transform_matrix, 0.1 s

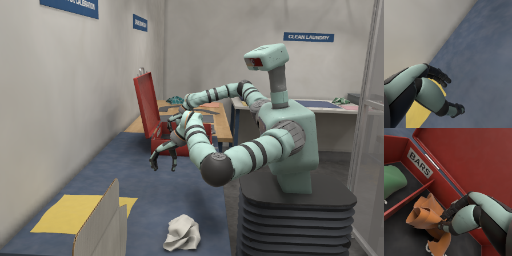R 525 -486 72, 0 0 -100, 100 2 0, 0, tips 13 30 105, 19 41 105, 3 43 105. L 492 149 97, -1 0 -100, -99 12 1, 50, tips 13 -8 105, 18 -70 105, 3 -71 105. Base. Camera 346 1336 528, 4 -97 -23, -100 -5 4
right matrix: -0.019 1.000 -0.002 0.525 1.000 0.019 0.002 -0.486 0.002 -0.002 -1.000 0.072; gripper: 0.000; thumb: 0.013 0.030 0.105; index: 0.019 0.041 0.105; middle: 0.003 0.043 0.105
left matrix: -0.122 -0.993 -0.005 0.492 -0.993 0.122 0.004 0.149 -0.003 0.006 -1.000 0.097; gripper: 0.050; thumb: 0.013 -0.008 0.105; index: 0.018 -0.070 0.105; middle: 0.003 -0.071 0.105
base: 0.000 0.000 0.000

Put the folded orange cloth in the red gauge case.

right matrix: -0.019 1.000 -0.006 0.505 1.000 0.019 0.005 -0.486 0.005 -0.006 -1.000 0.055; thumb: 0.014 0.041 0.101; index: 0.017 0.034 0.102; middle: 0.003 0.040 0.104
left matrix: -0.122 -0.993 -0.006 0.492 -0.993 0.122 0.003 0.149 -0.002 0.006 -1.000 0.097; thumb: 0.013 -0.008 0.104
